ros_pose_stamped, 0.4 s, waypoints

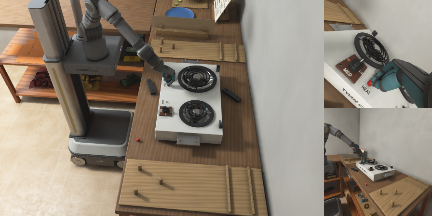R 491 -232 105, 1 -1 -100, 100 0 1, 0, tips 12 34 104, 17 41 104, 3 41 105. Base. Camera 562 -1340 1140, -6 67 -74, 100 9 0
pose: {position: {x: 0.4907, y: -0.2315, z: 0.1049}, orientation: {x: 0.709, y: 0.705, z: 0.001, w: 0.007}}
gripper: {position: 0.0000}
thumb: {thumb_x: 0.0117, thumb_y: 0.0343, thumb_z: 0.1039}
index: {index_x: 0.0172, index_y: 0.0411, index_z: 0.1043}
middle: {middle_x: 0.0029, middle_y: 0.0407, middle_z: 0.1053}
base: {forward: 0.0000, left: 0.0000, turn_left: 0.000}

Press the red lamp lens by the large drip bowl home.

pose: {position: {x: 0.4915, y: -0.2316, z: 0.1039}, orientation: {x: 0.709, y: 0.705, z: 0.001, w: 0.009}}
thumb: {thumb_x: 0.0127, thumb_y: 0.0371, thumb_z: 0.1029}
index: {index_x: 0.0184, index_y: 0.0421, index_z: 0.1047}
middle: {middle_x: 0.0033, middle_y: 0.0400, middle_z: 0.1047}
base: {forward: -0.0001, left: -0.0001, turn_left: 0.000}
